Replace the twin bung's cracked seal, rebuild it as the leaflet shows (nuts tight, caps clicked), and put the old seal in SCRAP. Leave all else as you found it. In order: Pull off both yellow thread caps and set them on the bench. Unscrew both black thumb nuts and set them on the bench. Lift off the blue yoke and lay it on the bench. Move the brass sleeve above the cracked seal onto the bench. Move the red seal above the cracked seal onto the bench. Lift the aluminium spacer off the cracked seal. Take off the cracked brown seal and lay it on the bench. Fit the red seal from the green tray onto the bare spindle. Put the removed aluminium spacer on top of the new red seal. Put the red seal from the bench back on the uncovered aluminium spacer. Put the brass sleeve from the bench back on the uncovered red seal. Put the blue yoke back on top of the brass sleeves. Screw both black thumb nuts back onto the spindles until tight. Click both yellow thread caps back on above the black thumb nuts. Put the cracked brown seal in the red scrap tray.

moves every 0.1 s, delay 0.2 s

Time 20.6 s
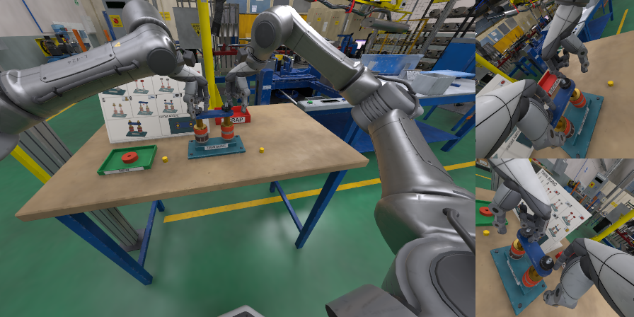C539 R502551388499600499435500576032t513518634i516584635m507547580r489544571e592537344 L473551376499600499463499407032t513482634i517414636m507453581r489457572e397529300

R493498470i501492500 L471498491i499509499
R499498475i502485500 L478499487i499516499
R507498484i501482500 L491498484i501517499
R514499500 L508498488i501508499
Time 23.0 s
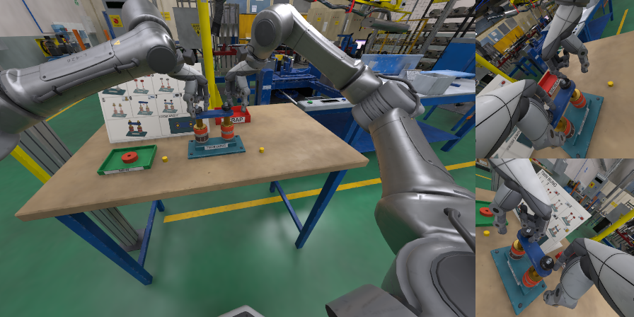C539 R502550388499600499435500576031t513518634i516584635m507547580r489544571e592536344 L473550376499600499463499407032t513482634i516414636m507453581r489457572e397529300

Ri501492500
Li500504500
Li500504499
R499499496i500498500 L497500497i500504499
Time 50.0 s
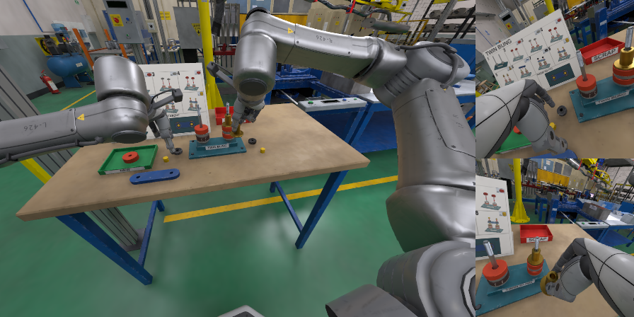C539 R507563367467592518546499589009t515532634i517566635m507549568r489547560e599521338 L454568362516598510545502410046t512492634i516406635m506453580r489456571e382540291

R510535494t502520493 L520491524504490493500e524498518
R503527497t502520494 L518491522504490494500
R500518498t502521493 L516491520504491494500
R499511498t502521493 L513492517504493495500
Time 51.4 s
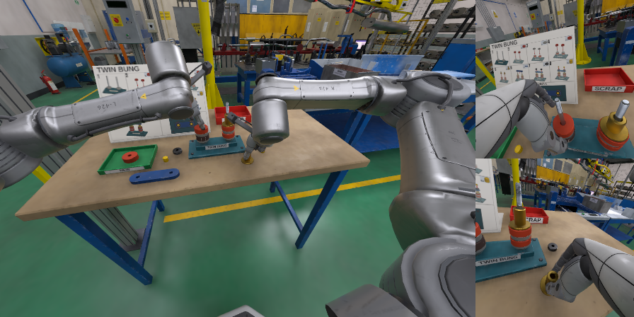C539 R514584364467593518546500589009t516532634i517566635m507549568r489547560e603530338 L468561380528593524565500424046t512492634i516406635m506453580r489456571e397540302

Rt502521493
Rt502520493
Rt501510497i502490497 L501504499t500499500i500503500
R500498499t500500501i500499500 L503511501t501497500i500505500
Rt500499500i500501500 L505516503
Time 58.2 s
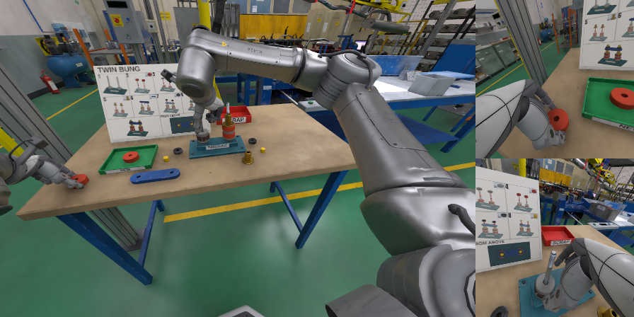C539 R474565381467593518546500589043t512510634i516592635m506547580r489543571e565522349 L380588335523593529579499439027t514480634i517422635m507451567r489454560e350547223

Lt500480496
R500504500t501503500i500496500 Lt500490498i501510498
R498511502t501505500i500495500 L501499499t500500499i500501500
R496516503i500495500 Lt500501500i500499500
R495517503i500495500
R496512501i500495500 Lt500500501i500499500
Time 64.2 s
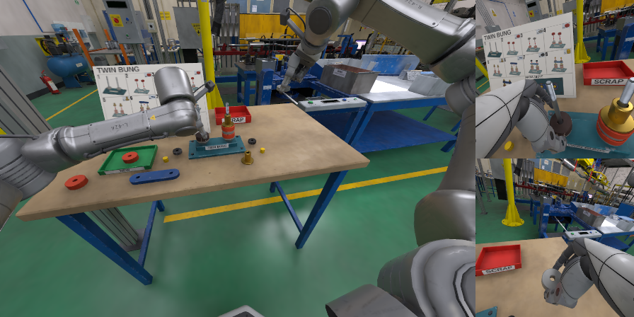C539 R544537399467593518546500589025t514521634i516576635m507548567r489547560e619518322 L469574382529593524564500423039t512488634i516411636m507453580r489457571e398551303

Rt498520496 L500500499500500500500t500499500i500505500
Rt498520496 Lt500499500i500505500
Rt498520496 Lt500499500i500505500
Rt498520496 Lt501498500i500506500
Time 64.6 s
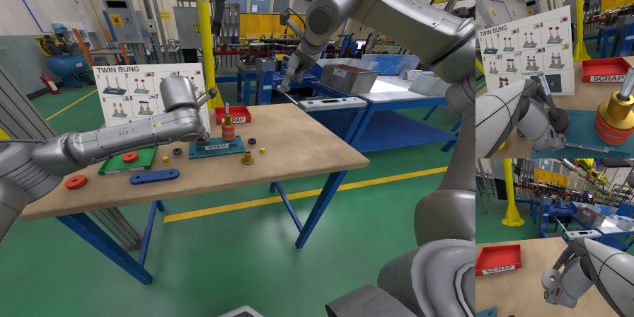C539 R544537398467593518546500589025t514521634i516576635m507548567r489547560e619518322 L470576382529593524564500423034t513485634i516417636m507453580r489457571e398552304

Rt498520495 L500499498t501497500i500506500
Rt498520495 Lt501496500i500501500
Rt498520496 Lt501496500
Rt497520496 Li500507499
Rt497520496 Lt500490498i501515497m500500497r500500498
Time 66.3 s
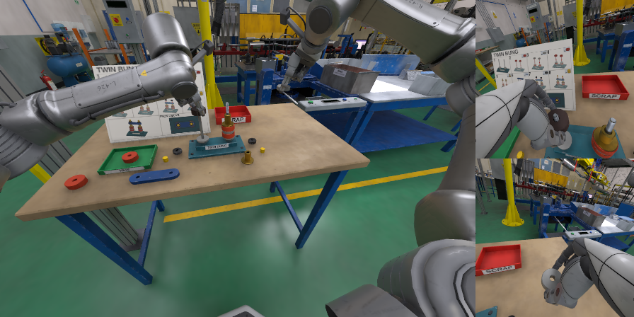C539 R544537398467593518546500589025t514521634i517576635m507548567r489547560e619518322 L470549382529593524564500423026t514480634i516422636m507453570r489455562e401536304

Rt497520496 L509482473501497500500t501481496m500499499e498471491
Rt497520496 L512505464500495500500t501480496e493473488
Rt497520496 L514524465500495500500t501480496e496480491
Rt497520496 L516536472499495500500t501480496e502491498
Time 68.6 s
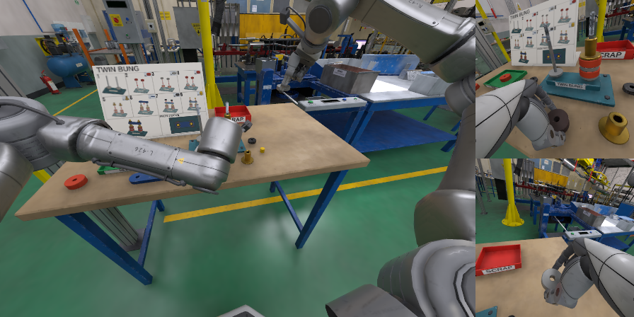C539 R544537399467593518546500589025t514521634i517576635m507548567r489547560e619518322 L488588353523593529579500439028t513481634i516422636m507451568r489453560e411534308

Rt497520496 L499498499t500501500i500500499
Rt497520496
Rt497520496 L498495498t499504500i500496500m500500501
Rt497520495 L497488495t499508500i500489500m500501506r500502505
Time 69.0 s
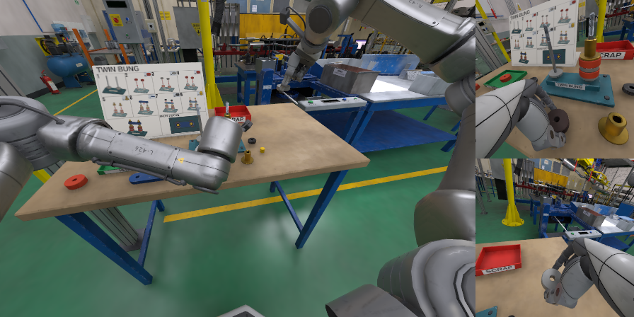C539 R544537399467593518546500589025t514521634i517576635m507548567r489547560e619518322 L488588353523593529579500439031t513483634i516420636m507451568r489453560e411534308

Rt497520495 L489482494500501500500t498510500i500487500
Rt497520496 L476480495500502500500t499507500m500500506r500501506
Rt497520496 L463483499500502500500t500502500m500500506r500501506e463490480
Rt497520496 L453492502500503500500t500499500m500501506r500501505e456498475
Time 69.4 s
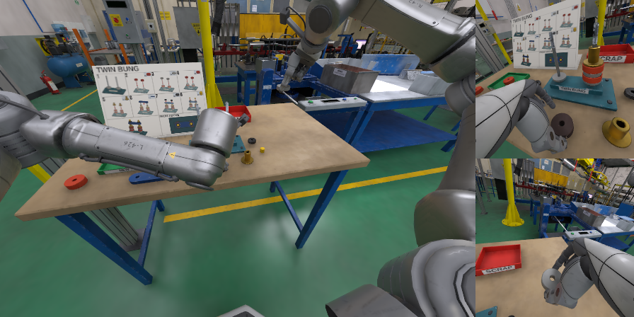C539 R544537399467593518546500589025t514521634i517576635m507548567r489547560e618518322 L483581352523593529578500438047t511493634i516408636m507452574r489455565e405530305

Rt497520496 L448498505500504500500r500501504e452504470
Rt497520496 L446500506500504500500r500501502e454506467
Rt497520496 L447500506500504500500m500500501e457506465
Rt497520496 L447499506500503500500e460504463
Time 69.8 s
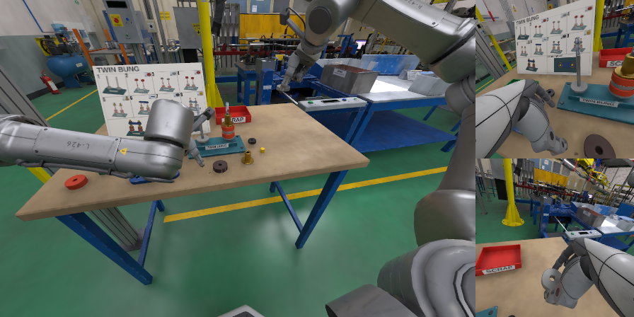C539 R544537399467593518546500589025t514521634i517576635m507548567r489547560e619518322 L465580354525593528575500434046t512492634i516407635m507453579r489456571e390530296

Rt497520496 L446499506500503500500
Rt497520496 L447499506501504500500
Rt497520496 L447499506501504500500
Rt497520496 L446500506500503500500
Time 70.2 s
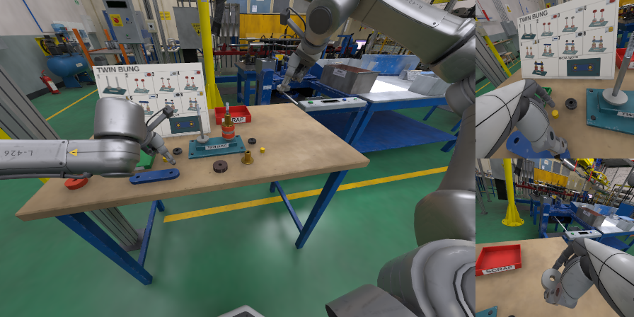C539 R544537399467593518546500589025t514521634i517576635m507548567r489547560e619518322 L439580357526593526571500429046t512492634i516407635m507453580r489457571e369532276

Rt497520496 L447499506500503500500e480499465
Rt497520496 L448499506501503500500
Rt497520496 L452499505501503500500
Rt497520495 L458499504500503500500
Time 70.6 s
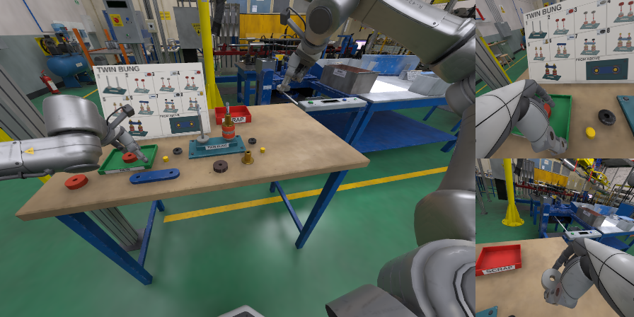C539 R544537399467593518546500589025t514521634i517576635m507548567r489547560e619518322 L419580360528593525567500426046t512492634i516407635m507453580r489457571e362533263

Rt497520495 L471499503
Rt497520496 L488498501501501500500
Rt497520496
Rt497520496 L501499499
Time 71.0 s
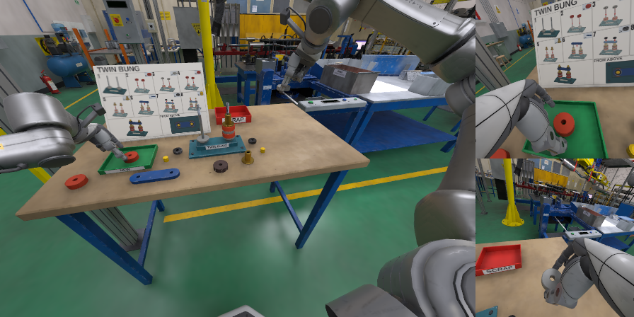C539 R544537399467593518546500589025t514521634i517576635m507548567r489547560e619518322 L404580362529593524565499424046t512492634i516406635m507453580r489457571e358533254

Rt497520496 L500500499
Rt497520496
Rt497520496
Rt497520496
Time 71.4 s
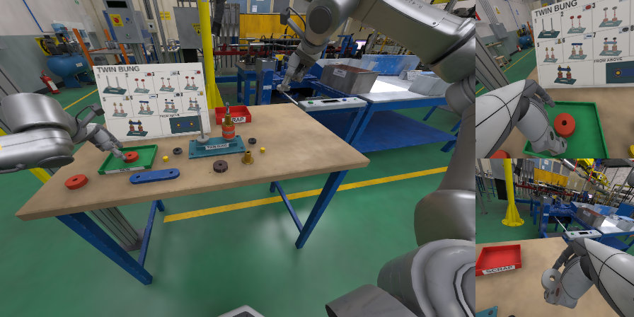C539 R544537399467593518546500589025t514521634i517576635m507548567r489547560e619518322 L404580362529593524564500423046t512492634i516407635m507453580r489457571e357533253

Rt497520496 L501500499
Rt497520496
Rt497520496
Rt497520496
Rt497520496 L500500500i500501500
Rt497520496 L502506502t501496500i500505500
Rt497520495 L505514504
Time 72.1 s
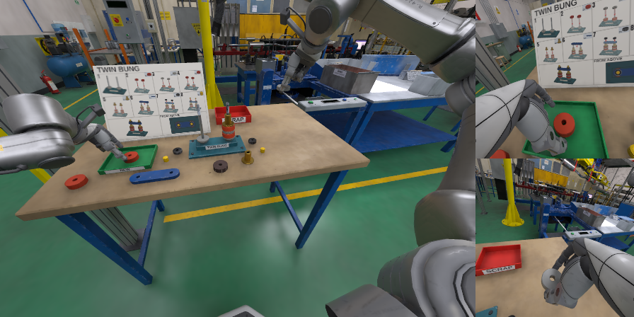C539 R544537399467593518546500589025t514521634i517576635m507548567r489547560e619518322 L404580362529593524564500423046t512492634i516407635m507453580r489457571e358533253

Rt497520495 L506517504i500505500
Rt497520496 L505515503t501497500i500505500
Rt497520496 L503508501i500505500
Rt497520496 Lt501497500i500505500
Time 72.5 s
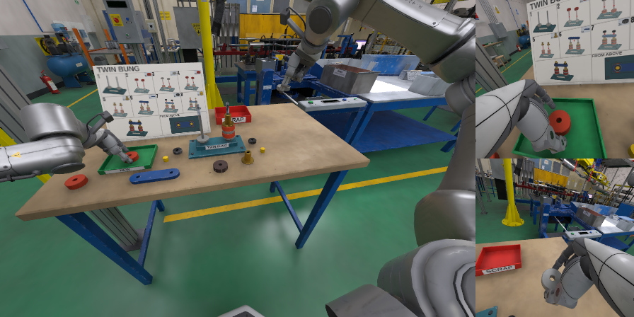C539 R544537399467593518546500589025t514521634i517576635m507548567r489547560e619518322 L406587364529593524564500423039t512488634i516413636m507453580r489457571e358537256

Rt497520496 Li500505500
Rt497520496 Li500505500
Rt497520496 Lt501497500i500505500
Rt497520496 Li500505500
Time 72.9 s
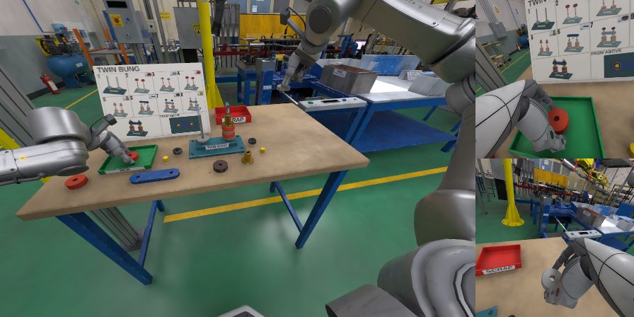C539 R544537399467593518546500589025t514521634i517576635m507548567r489547560e619518323 L406587364529593524564500423035t512487634i516418636m507453580r489457571e358538257

Rt497520496 L500500499t501496500i500505500
Rt497520496 Lt501496500i500501500
Rt497520496 Li500504499
Rt497520496 Lt500489499i501512497m500500498r500500498
Rt497520496 Lt501482497i502519495m500500496r500500497
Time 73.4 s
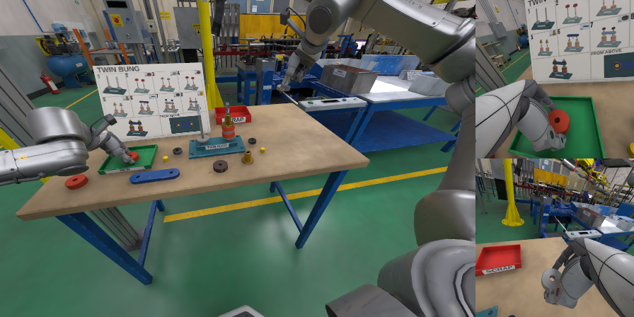C539 R544537399467593518546500589025t514521634i517576635m507548567r489547560e619518323 L406587364529593524564500423031t513485634i516422636m507453580r489457571e358538257

Rt497520495 Lt501479497i502519495r500500497
Rt497520495 L500498500t501478496i502519495m500500497r500500497e501497502
Rt497520496 L500488500t501478496m500500497r500500497e503491503
Rt497520496 L503476500t501479496m500500497r500500497
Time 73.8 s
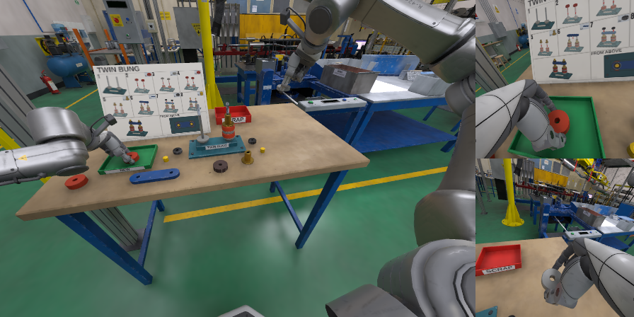C539 R544537399467593518546500589025t514521634i517576635m507548567r489547560e619518323 L406587364529593524564500423028t513484634i516425635m507453576r489457568e358538257

Rt497520496 L513467502t501479497m500500497r500499497
Rt497520496 L524464506t501479497m500500497r500499497
Rt497520496 L534466509t501479497m500500497r500499497
Rt497520496 L539471511t501479496m500500497r500499497
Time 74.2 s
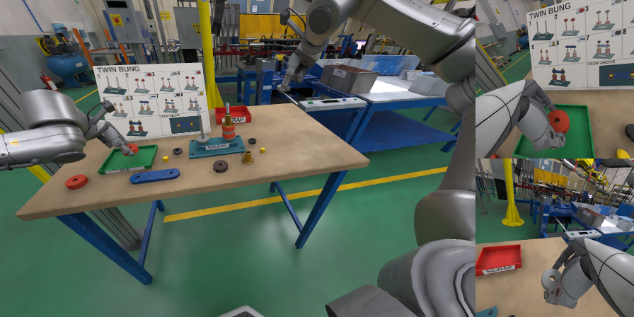C539 R544537399467593518546500589025t514521634i517576635m507548567r489547560e619518323 L410577365529593524564500423028t513483634i516425635m507453573r489456564e360533258

Rt497520496 L541473512t500479496m500499497e523484532
Rt497520496 L541472511t500479496r500499498e525481530
Rt497520496 L541472510t500479496i503520495m500499498r500498499
Rt497520496 L541473511t500479496
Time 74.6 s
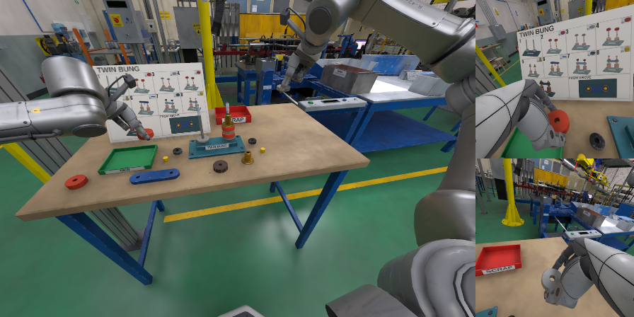C539 R544537399467593518546500589025t514521634i517576635m507548567r489547560e619518322 L427565371529593524564500423028t513483634i516425635m507452569r489455561e367526270

Rt497520496 L541473511t500479496
Rt497520495 L541473511t500479496
Rt497520495 L541473511t500479496
Rt497520496 L541472511t500479496e536482523
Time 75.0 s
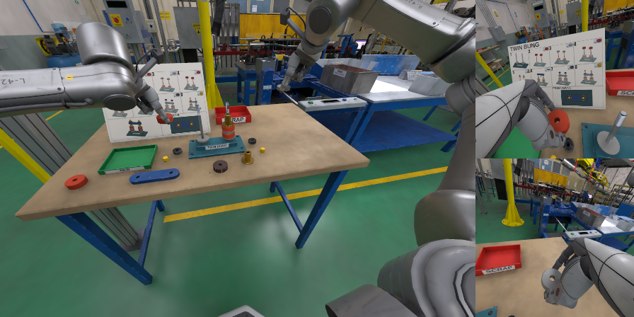C539 R544537399467593518546500589025t514521634i517576635m507548567r489547560e619518322 L447552377529593524564500423028t513483634i516425635m507452567r489453560e382518285

Rt497520496 L539473510t500479496e536482520
Rt497520496 L536476509t500479496e534487518
Rt497520496 L527488507t500479496e526494514
Rt497520496 L517501504t499479496
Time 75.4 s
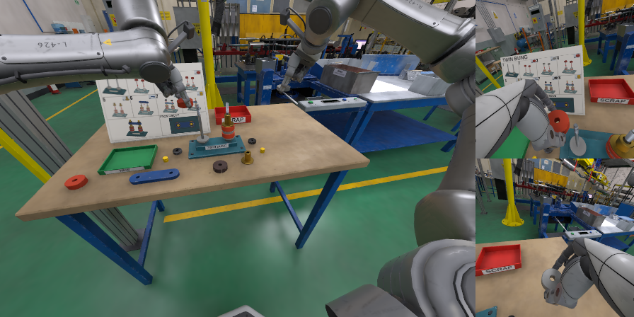C539 R544537399467593518546500589025t514521634i517576635m507548567r489547560e619518322 L462542381529593524564500423028t513483634i516425635m507452567r489453560e394512292

Rt497520496 L507504501t499479496
Rt497520496 L501501499t499479496
Rt497520496 Lt499479496
Rt497520496 Lt499479496
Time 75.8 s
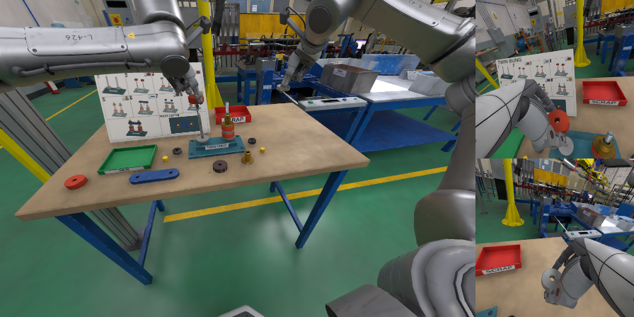C539 R544537399467593518546500589025t514521634i517576635m507548567r489547560e619518322 L469541383529593524564500423028t513483634i516425635m507452567r489453560e401510296

Rt497520496 Lt499479496
Rt497520496 Lt499479496
Rt497520495 Lt499479496
Rt497520495 Lt499479496
Rt497520496 Lt499479496
Rt497520496 Lt498479496
Rt497520496 Lt498479496
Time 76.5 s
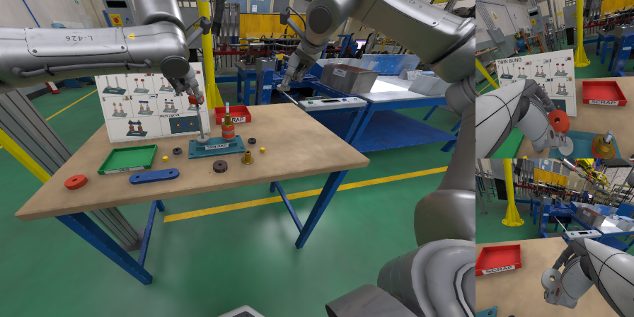C539 R544537399467593518546500589025t514521634i517576635m507548567r489547560e619518322 L469541383529593524564500423028t513483634i516425635m507452567r489453560e401510296

Rt497520496 Lt498479496
Rt497520496 L499500498t498479496i504520495
Rt497520496 L499503498t498479496
Rt497520496 L500507498t498479496
Rt497520496 L500511498t498479496
Rt497520496 L500516498t498479496
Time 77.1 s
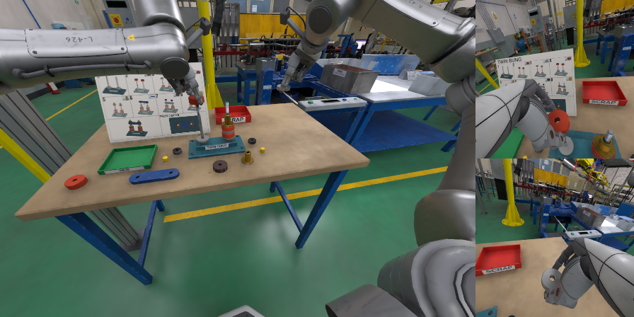C539 R544537399467593518546500589025t514521634i517576635m507548567r489547560e619518322 L469542383529593524564500423028t513483634i517425635m507452567r489453560e401510296

Rt497520496 L499524499t498479496
Rt497520496 L499531499t498479496
Rt497520495 L499534499t498479496
Rt497520495 L500534498t498479496e497517505
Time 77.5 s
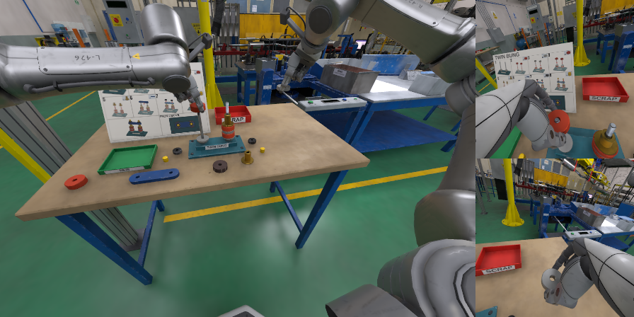C539 R544537399467593518546500589025t514521634i517576635m507548567r489547560e619518322 L469550383529593524564500423028t513483634i518425635m507452567r489453560e399515297

Rt497520496 L500534498t498479496
Rt497520496 L500531498t498479496
Rt497520496 L499528499t498479496
Rt497520496 L499521499t498479496
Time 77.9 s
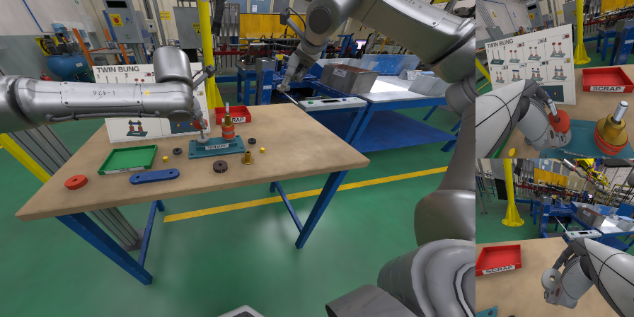C539 R544537399467593518546500589025t514521634i517576635m507548567r489547560e619518322 L469565383529593524564500423028t513483634i518425635m507452567r489453560e398522299

Rt497520496 L499514498t499479496
Rt497520496 L499508498t499479496
Rt497520496 Lt499479496
Rt497520496 Lt499479496i501519495
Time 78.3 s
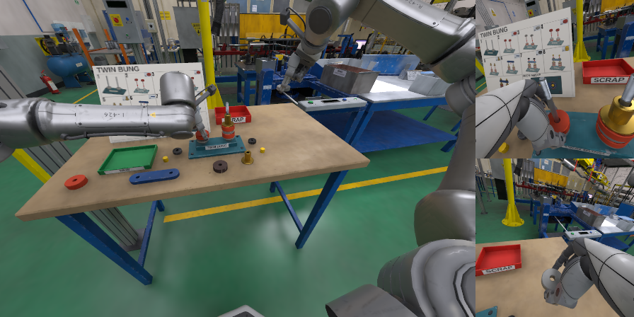C539 R544537399467593518546500589025t514521634i517576635m507548567r489547560e619518322 L469575383529593524564500423028t513483634i518425635m507452567r489453560e397529300

Rt497520496 Lt499480496
Rt497520496 Lt499480496
R495498498t497520496 L500499499t499490499i501510498
R487498496t497520495 L500498499t500500501i501500500
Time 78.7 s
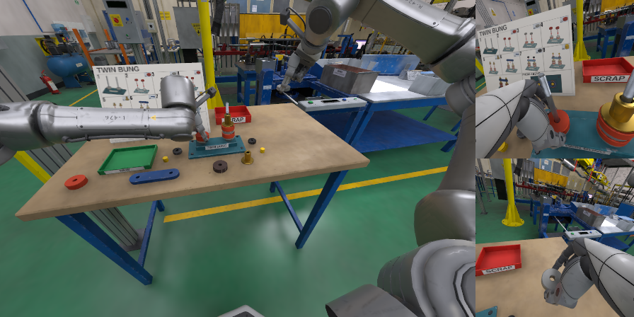C539 R544537399467593518546500589025t514521634i517576635m507548567r489547560e619518322 L469576383529593524564500423028t513483634i517425635m507452567r489453560e396529300

R480499495t497520495 Lt500501500i501500500
R476500494t497520496 Li501499500
R473499493t497520496 Lt500500499
R470499492t497520496 Li500499500
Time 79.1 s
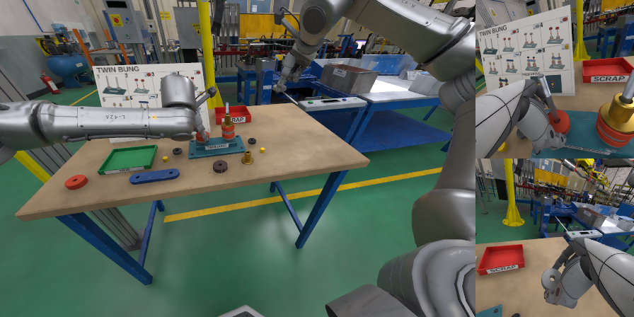C539 R538537397467593518546500589025t514521634i517576635m507548567r489547560e615517326 L469576383529593524564500423032t513485634i517423636m507452567r489453560e397529300

R468499492t497520496 L498495498t499504500i500495500m500500501
R467499492t497520496 L496488496t499507500i500487500m500501506r500502505e499491497
R466499491t497520496 L489482491500499500500t498509500i499486500m500502508
R466500490t497520496 L479481485t499506500i499489500m500502508r500501506
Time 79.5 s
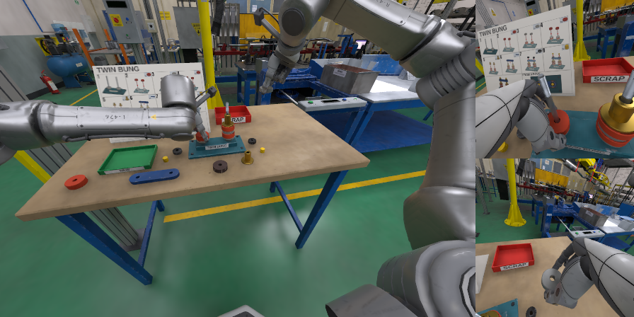C539 R527537395467593518546500589025t514521634i517576635m507548567r489547560e608516330 L469575383529593524564500423033t513486634i517421636m507452568r489453560e397529300

R466499491t497520496 L469487481500498500500t499502500m500500506r500501506
R466499492t497520496 L460497477500497500500t500499500m500499505
R466500492t497520496 L456504475500497500500t501497500r500502504e466502471
R466500492t497520495 L455506475499498500500r500501502e466502468
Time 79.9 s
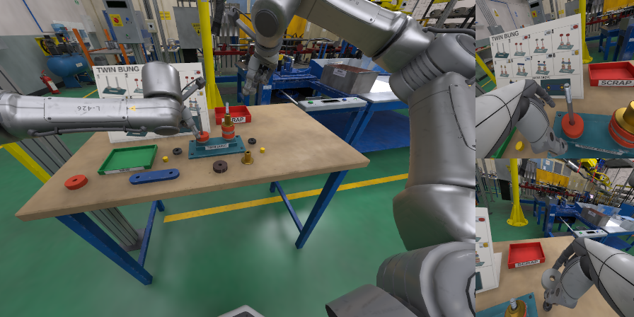C539 R511537391467593518546500589025t514521634i517576635m507548567r489547560e594514337 L459569376528593525566500425048t511494634i516406636m507454578r489455568e386525291

R467499491t497520495 L456506475499497500500e468504467
R467500491t497520496 L456506475500497500500e469506465
R467500492t497520496 L456506475500497500500e471505463
R467499492t497520496 L455506475499497500500e473504461
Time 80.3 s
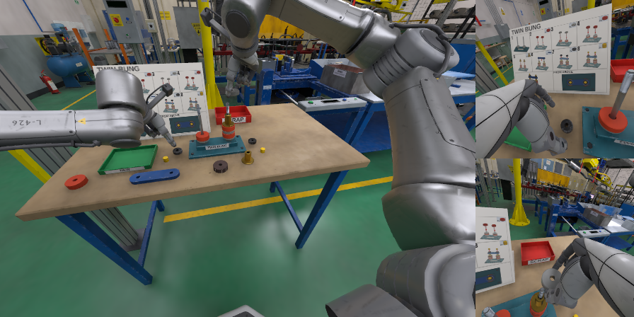C539 R496538388467593517546500589025t514521634i517576635m507548567r489547560e582512341 L440571366527593526569500428046t512492634i516406636m507453580r489457571e372526276

R468500492t497520496 L456506475499497500500e476504460
R468500492t497520496 L456506475499497500500e479503459
R472501493t497520496 L456506475500497501500e481503458
R477503494t497520496 L456506475500497500500e484502457
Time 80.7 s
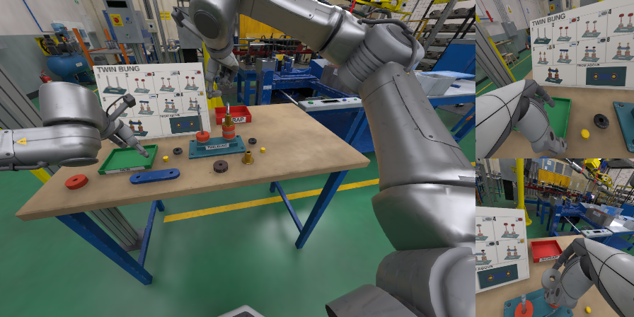C539 R484538385467593517546500589025t514521634i517576635m507548567r489547560e572511343 L423574357526592527572500431046t512492634i516406636m507453580r489457571e363527262

R483506495t497520496 L457506475499497500500
R488509496t497520496 L457506475499497500500
R494508498t497520496 L458506475500497500500
R498504499500500501500t497520495 L458505475500497501500
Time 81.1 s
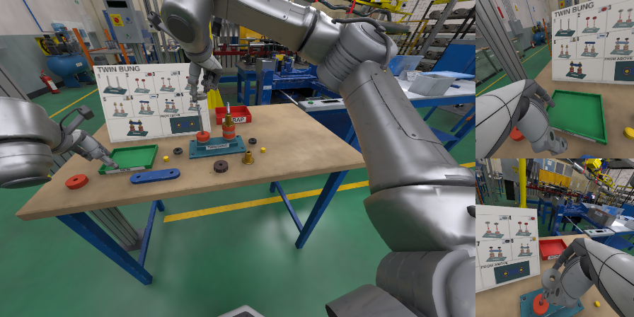C539 R472540383467593518546500589025t514521634i517576635m507548567r489547560e561511345 L401577345525593528576500434046t512492634i516406636m507453580r489457571e355528237

Rt497520495 L461504478500497501500
Rt497520496 L467504481500497500500
Rt497520496 L478503487
Rt497520496 L490501494
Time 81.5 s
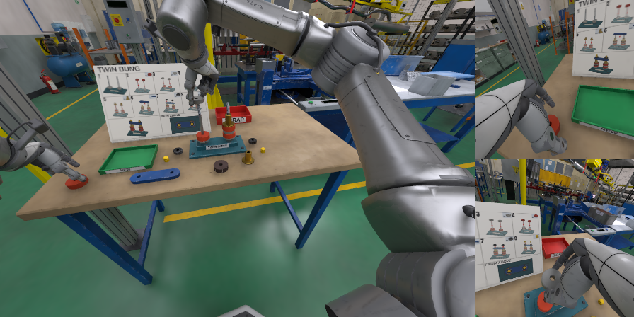C539 R471542383467593518547500589025t514521634i517576635m507548567r489547560e561512345 L384580336524593530578500437046t512492634i516406636m507453580r489457571e353528223

Rt497520496
Rt497520496
R502499499t497520496 L502498499
Rt497520496
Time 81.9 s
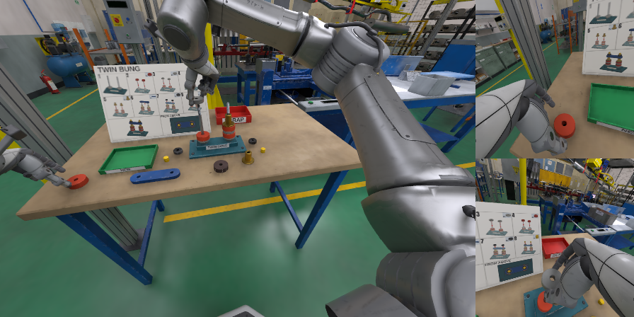C539 R471542383467593517546500589025t514521634i517576635m507548567r489547560e561512345 L378581332524593530579500439046t512492634i516406636m507453580r489457571e353527218

Rt497520496
R503499499t497520496 L503498500
Rt497520496
Rt497520495
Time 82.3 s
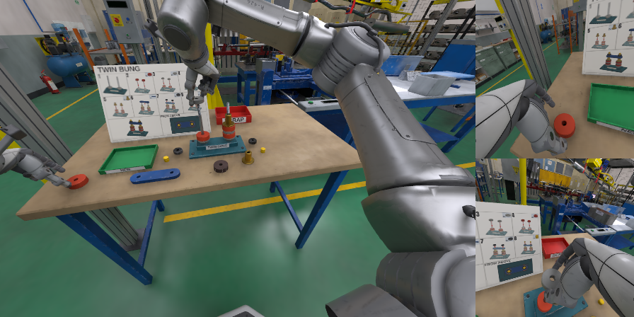C539 R471542383467593518546500589025t514521634i517576635m507548567r489547560e561512345 L378581332523593530579500439046t512492634i516406636m507453580r489457571e353527218

Rt497520495
Rt497520496
Rt497520496
R501503499t497520496 L503505501t501496500i500503499
R501508499t497520496 L504513503
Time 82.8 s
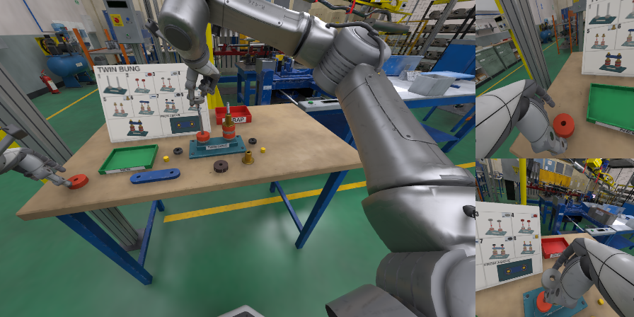C539 R471542383467593517546500589025t514521634i517576635m507548567r489547560e561512345 L379581332523593530579500439046t512492634i516406636m507453580r489457571e353527218

R501514500t497520496 L505517505t501496500i500504500e499505512
R501518500t497520496 L505515505t501496500i500505500
R502524499t497520496 L504509503i500506500
R502530499t497520496 Lt501497500i500505500
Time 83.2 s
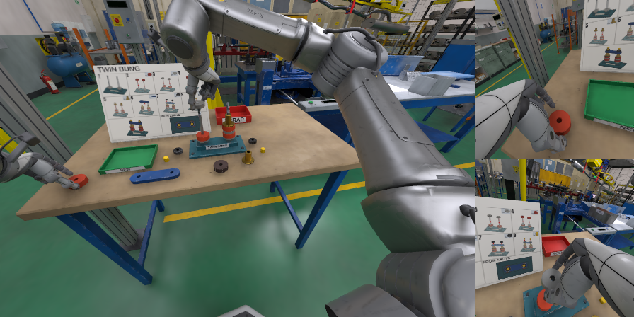C539 R471548383467593518547500589025t514521634i517576635m507548567r489547560e562515346 L380587335523593530579500438039t512487634i516411635m507453580r489457571e353529221

R501534499t497520496 Li500505500
R501534499t497520496 Li500505500
R502531499t497520495 Lt500498500i500505500
R502526499t497520495 L501499499i500504500
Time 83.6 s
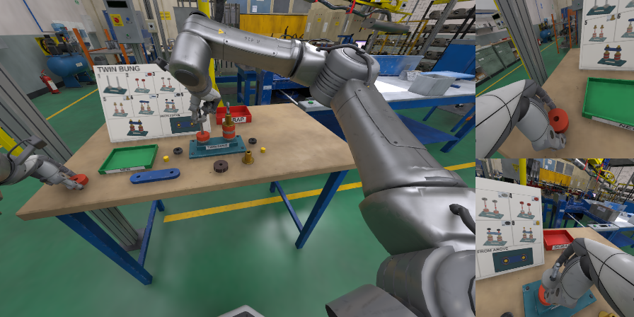C539 R471563383467593518546500589025t514521634i517576635m507548567r489547560e563522349 L380588335523593530579500439033t513484634i516418635m507453580r489457571e353530222

R501519499t497520496 Lt501497500i500504500
R501512500t497520496 Li500499500
R502506499t497520496 Lt500498500i500503500
Rt497520496 Lt500490499i501510498m500500498r500500498
